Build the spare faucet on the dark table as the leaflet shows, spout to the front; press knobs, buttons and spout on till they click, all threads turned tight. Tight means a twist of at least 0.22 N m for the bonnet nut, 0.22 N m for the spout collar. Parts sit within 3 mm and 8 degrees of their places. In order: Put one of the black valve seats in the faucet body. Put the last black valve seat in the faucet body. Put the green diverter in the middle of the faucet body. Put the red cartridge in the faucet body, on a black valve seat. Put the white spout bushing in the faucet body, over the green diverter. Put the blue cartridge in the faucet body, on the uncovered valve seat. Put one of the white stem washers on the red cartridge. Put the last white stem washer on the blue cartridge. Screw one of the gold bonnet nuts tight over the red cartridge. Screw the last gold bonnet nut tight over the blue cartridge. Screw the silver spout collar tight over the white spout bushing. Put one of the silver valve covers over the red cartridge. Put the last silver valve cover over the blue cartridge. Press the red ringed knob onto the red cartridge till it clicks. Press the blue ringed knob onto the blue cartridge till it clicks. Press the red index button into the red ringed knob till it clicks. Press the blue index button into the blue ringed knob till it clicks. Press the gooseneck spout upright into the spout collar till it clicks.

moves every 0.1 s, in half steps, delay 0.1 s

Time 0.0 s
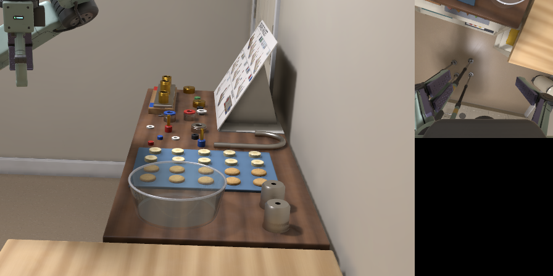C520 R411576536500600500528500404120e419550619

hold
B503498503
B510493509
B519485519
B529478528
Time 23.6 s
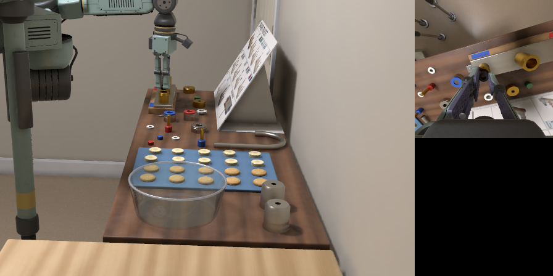C520 R468619711500600500526500597018e378568707

R500518500
R500518500
R500512500
hold
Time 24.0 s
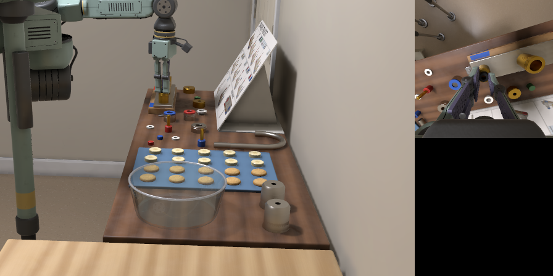C520 R468622711500600500526500597018e377569707

hold
R500502500
R500500500500500500514
hold
hold
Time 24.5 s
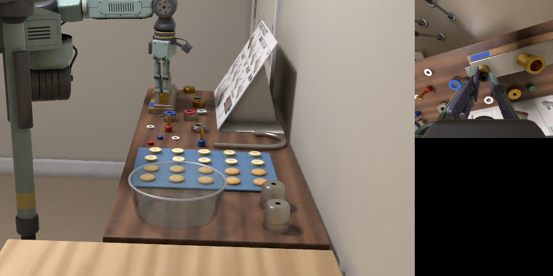C520 R468622711500600500526500597021e377570707

hold
hold
hold
R502488505500504500500
R509478512500510500500
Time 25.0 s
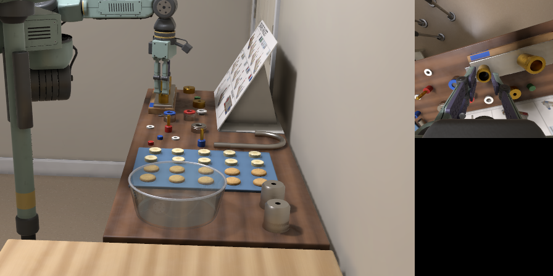C520 R468622711500600500526500597032e377570707

R525480530500528500500
R543490551500544500500
R562502577499556502500
R575508594502564501500
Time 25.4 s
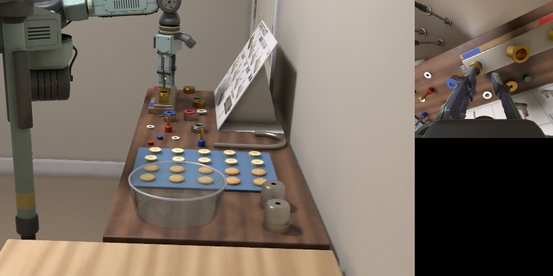C520 R471619715500600500538500592032e383570709

R577514595502564501500
R574518592503560499500
R561522579503550499500
R544524556503534499500
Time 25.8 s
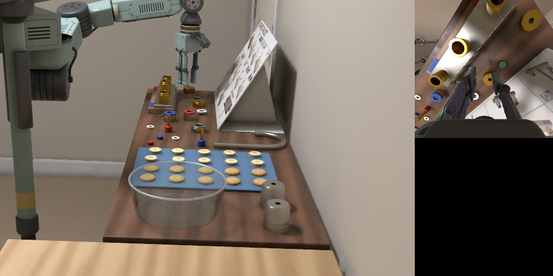C520 R488621736499600499577501563032e402576712

R527524533503518499500
R512524515
R502516505503502499500
R500506500
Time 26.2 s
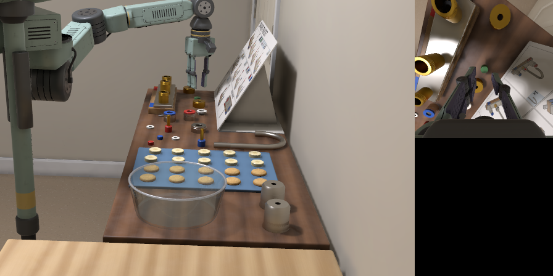C520 R494626743500600499586501550032e411579712

hold
hold
hold
R500512500
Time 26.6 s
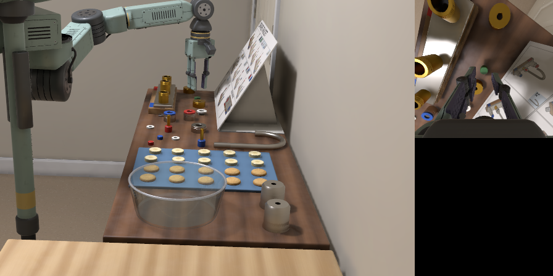C520 R494627743500600500587500550032e410580712

R500524500
R500536500
R500538500
R500532500
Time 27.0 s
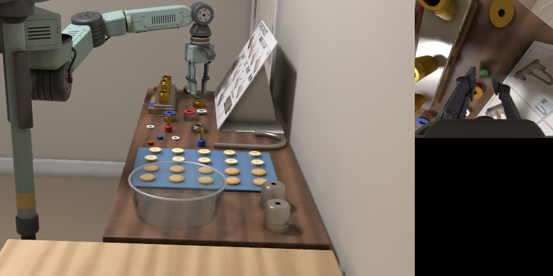C520 R494632743500600500587500550032e410581713

R500522500
R500512500
hold
hold
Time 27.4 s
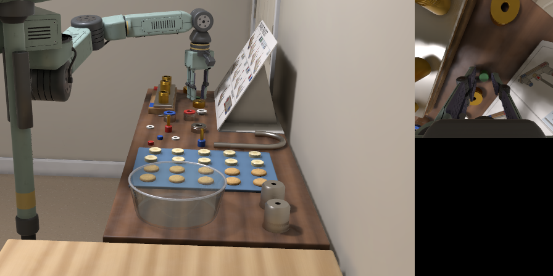C520 R494636743500600500587500550032e409584713

R500500500500498500481
hold
R500500500500500500500
hold
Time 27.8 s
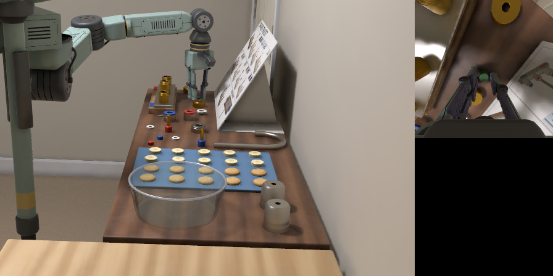C520 R494636743500600500586500551022e409584713

hold
hold
hold
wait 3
R500480500
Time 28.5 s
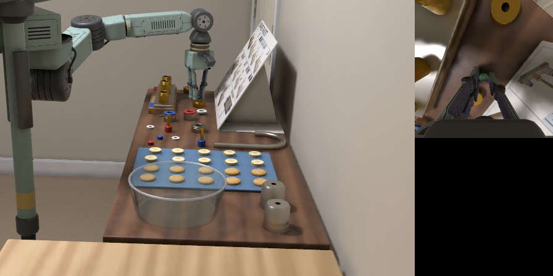C520 R494636743500600500587500550018e409584713

R496460499
R486436497
R471428492
R450430486
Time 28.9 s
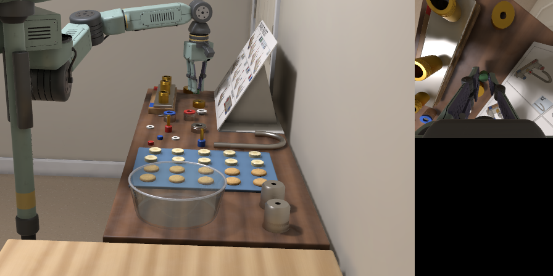C520 R492627743500600500587500550018e409580713

R433440481
R416452479
R411462475
R423478477
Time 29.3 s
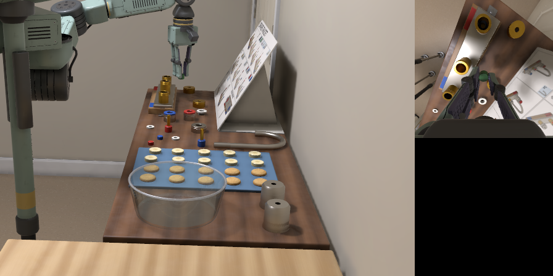C520 R478616739500600501587499550018e396574711

R442492484
R469510491
R487518495
R496516499
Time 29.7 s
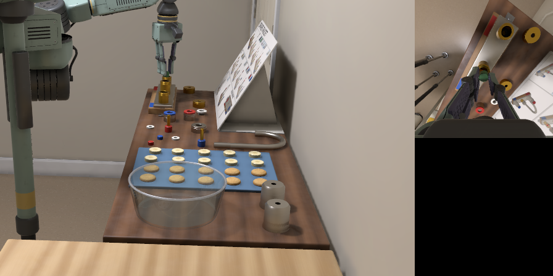C520 R468615736500600500587500550018e383573710

R500506500
hold
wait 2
R500502500
R500506500
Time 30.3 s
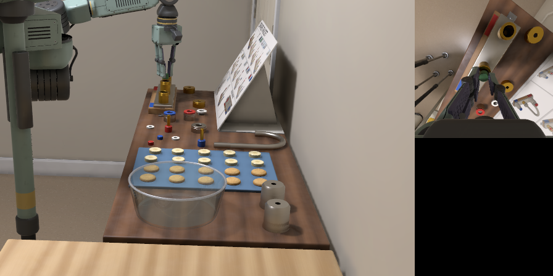C520 R467616736500600500587500550018e383574710

R500510500
R500514500
R500518500
R500518500
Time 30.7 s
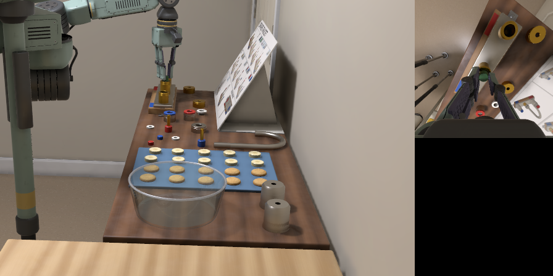C520 R467618736500600500587500550018e383575710

hold
hold
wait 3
R500500500500500500513
hold
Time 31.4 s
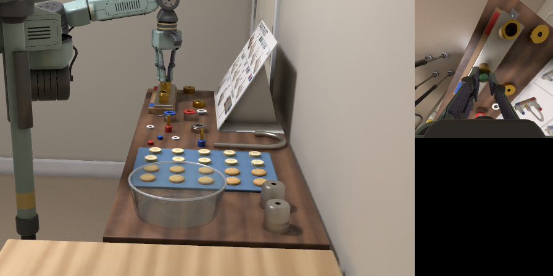C520 R467620736500600500587500550018e382576710

hold
hold
hold
hold
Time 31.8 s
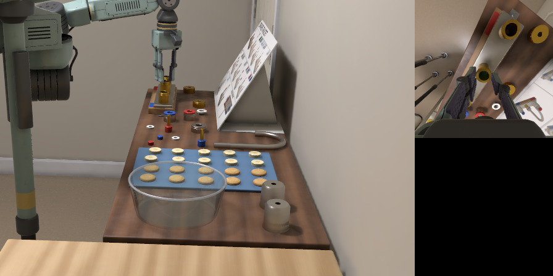C520 R467620736500600500587500550032e382576710

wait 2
R500488494
R502476484500500500503
R505474455
R508482424
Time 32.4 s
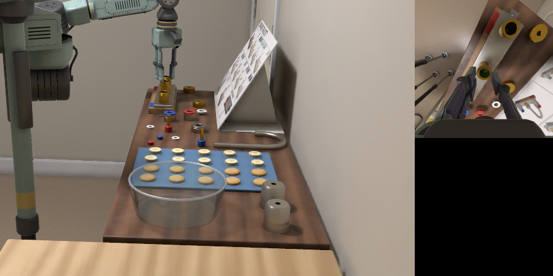C520 R468617734500600500587500550032e382575710

R509488395
R512492375
R514496365
R514498363
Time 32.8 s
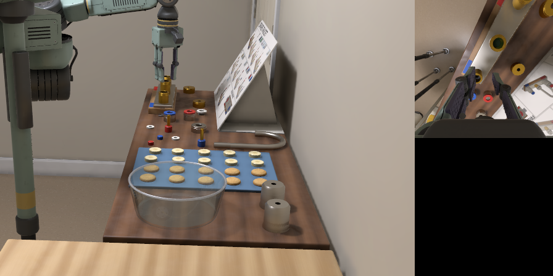C520 R469614714500600501587499550035e381571709

R513498360
R514498363
R516500364
R514504371
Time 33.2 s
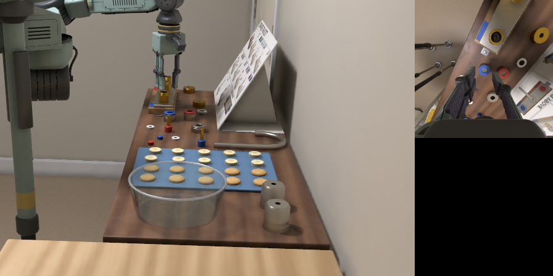C520 R472614687500600501587499550035e385566708

R510508393e551488501
R508512418e551518512
R506520453e538530513
R505524480
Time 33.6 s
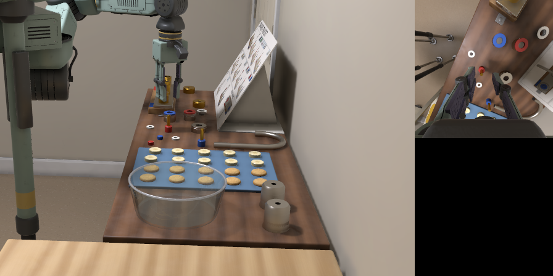C520 R474615664500600501587499550035e396564708

hold
R501504498
R500500500
hold
hold
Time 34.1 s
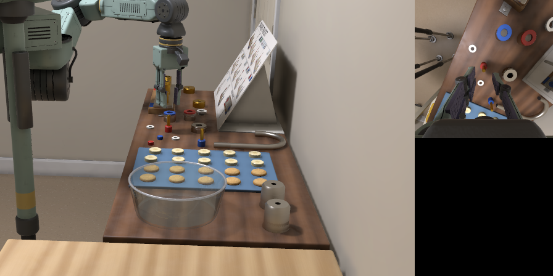C520 R475618662500600500587500550035e398567709

R500514500
R500530500
R500546500
R500552500
R500554500
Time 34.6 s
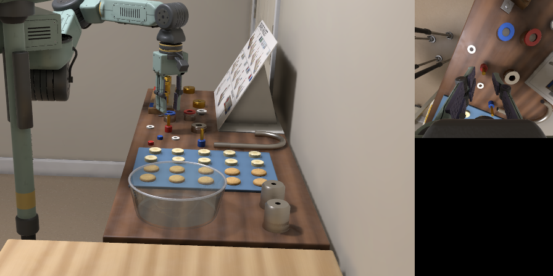C520 R475624662500600500587500550035e398569710

R500552500
R498540499
R500526500
R500512500
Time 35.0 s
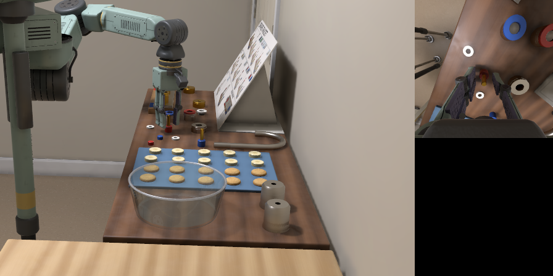C520 R475634662500600500587500550035e399573711

hold
hold
R500500500500500500477
hold
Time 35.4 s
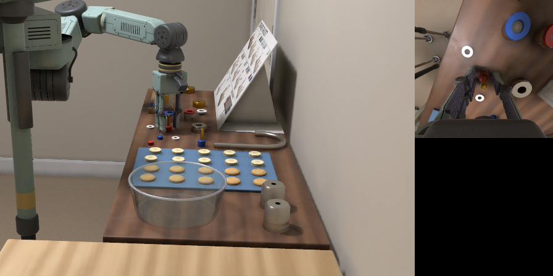C520 R475636662500600500587500550035e399574711

hold
hold
hold
hold
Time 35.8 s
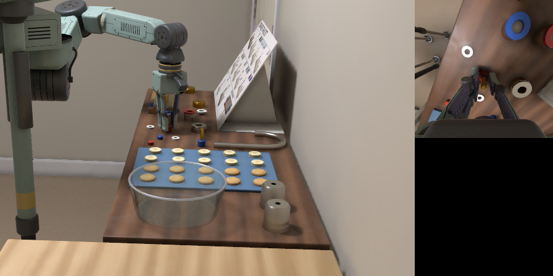C520 R475636662500600500587500550019e399574711

hold
R500500500500500500504
hold
hold
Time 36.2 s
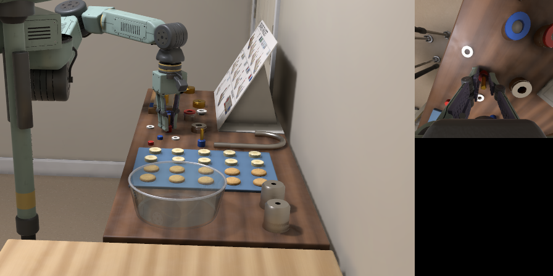C520 R475636662500600500587500550019e399574711

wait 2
R499480502
R500460506
R497444520
R497440537
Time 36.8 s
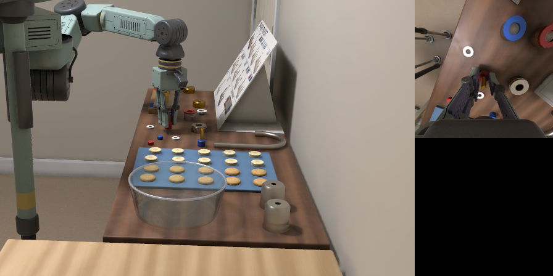C520 R475632662500600500587500550019e398572711

R496444564
R495454587
R491464609
R488472623
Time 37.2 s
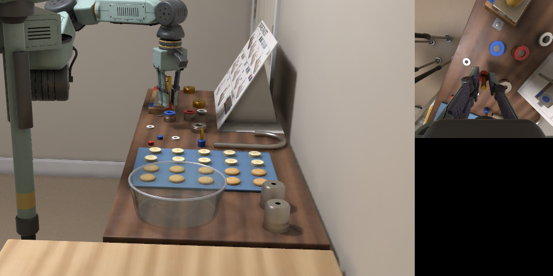C520 R474621674500600500587500550019e391571710

R489480628
R491484628
R490484630
R491484628e488478492
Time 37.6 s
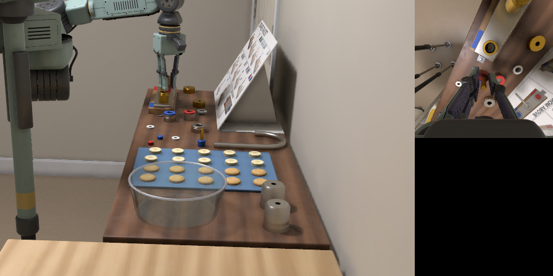C520 R472616700500600499587500550019e384574710

R490482632e497470490
R490480630e510482497
R491484633e522498504
R493488629
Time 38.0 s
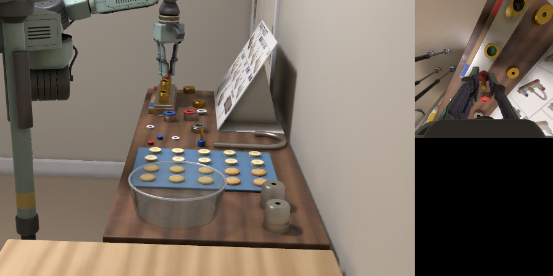C520 R469612727500600499587501550019e383571709

R492494626
R493502616
R495520592
R496534564
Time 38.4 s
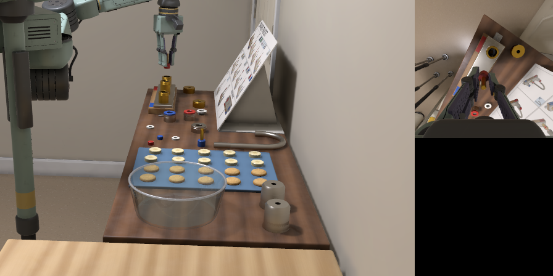C520 R467610752500600499587501550019e391572710

R499538538
R500534517
R501522503
hold
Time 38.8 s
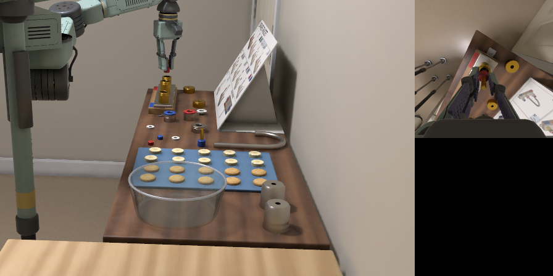C520 R467617761500600500587500550019e394575712

hold
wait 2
R502502501
R503504499
R503510499
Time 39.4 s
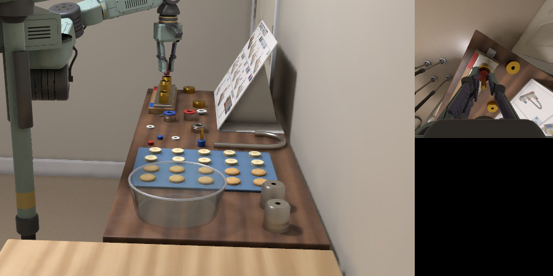C520 R467618761500600500587500550019e394576712

R500514500
R499516502
R500514500
R500510500
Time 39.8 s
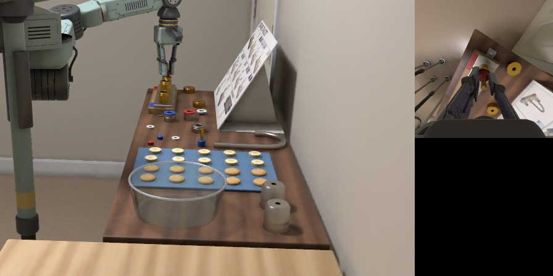C520 R467621762500600500587500550019e393577712

hold
hold
hold
R501500498500500500514
hold
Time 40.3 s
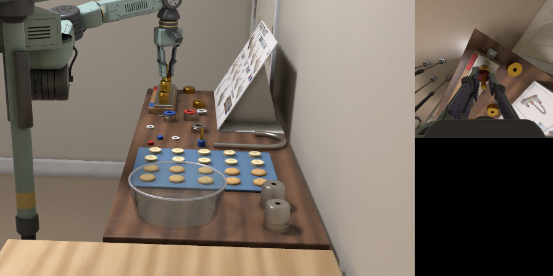C520 R467622762500600500587500550019e393578712

hold
hold
hold
hold
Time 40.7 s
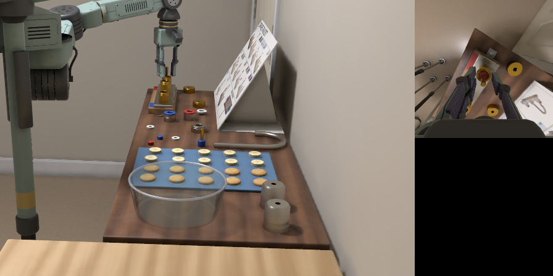C520 R467622761500600500587500550033e393578712

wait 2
R500480500
R500460500
R500448500
R501454496
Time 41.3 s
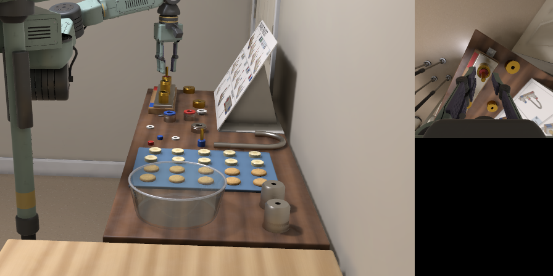C520 R467617761500600500587500550033e394576712

R512470479500496500500
R523484457500494500513
R538502433500490500500
R549514415500486500500
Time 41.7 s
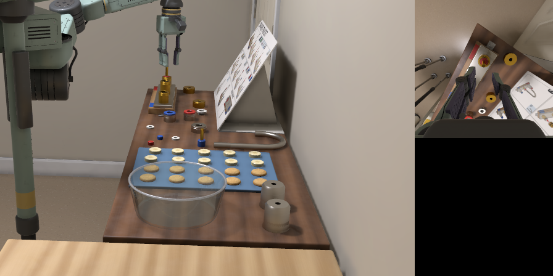C520 R470611755500600500585500553036e395572711

R559522400500484500500
R564524391498484499500
R565528387498484499500
R563530388498484499500
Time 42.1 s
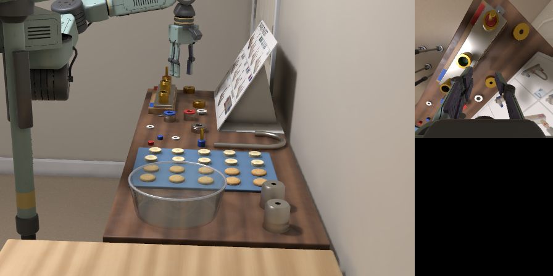C520 R482616735500600501579500562046e396572711

R562532390498486499500
R555530403498488499500
R545530420498490499500
R534530440
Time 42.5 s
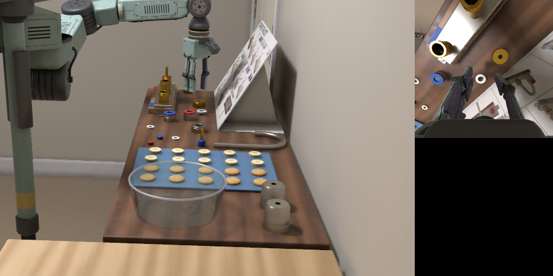C520 R493621716500600500573500568046e404572711

R520528467500496500500
R508524488
R501514498
hold
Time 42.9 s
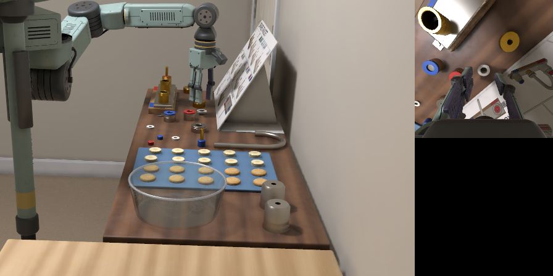C520 R498628707500600501570500571046e408574711

R500500500
hold
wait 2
R499510502
R499522502
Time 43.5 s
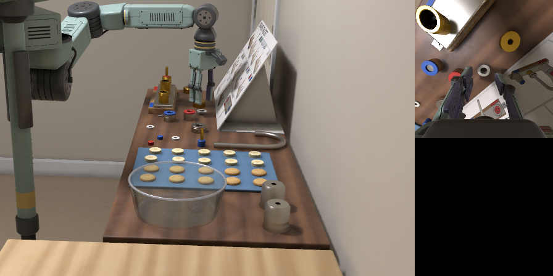C520 R498628707500600500570500571046e408574711

R500532500
R500534500
R500528500
R500520500
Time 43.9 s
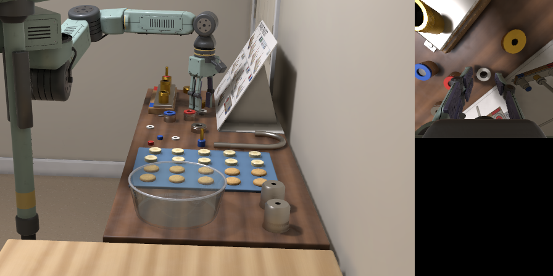C520 R498634707500600500570500571046e408577712

R500510500
hold
hold
R500500500500500500479
hold
